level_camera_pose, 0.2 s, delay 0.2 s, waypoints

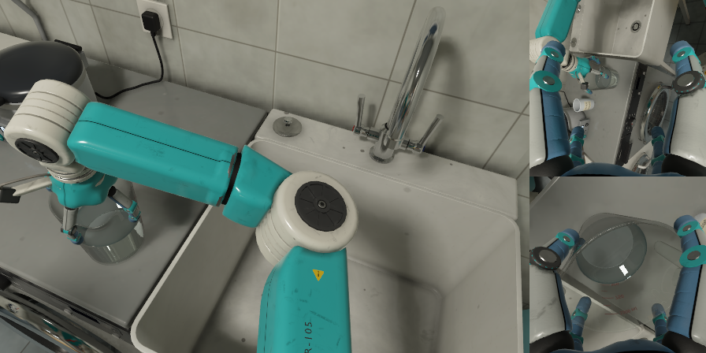R -245 476 346, -14 96 22, 30 -17 94, 118, tips 0 -59 125, 75 0 121, 0 73 122, -57 0 123. L -366 244 57, 61 67 43, 48 13 -87, 126, tips 0 73 123, 73 0 123, 0 -73 123, -73 0 123. Camera 899, 2 76 65, 100 -3 0
R439619337486596522530483594118t500500500i500500500m500500500r500500500 L409561264561567543548513413126t500500500i500500500m500500500r500500500

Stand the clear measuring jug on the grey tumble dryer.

R439619336486596522529482594126t500481495i514500491m500515491r477500496 L409561264560567544548513413126
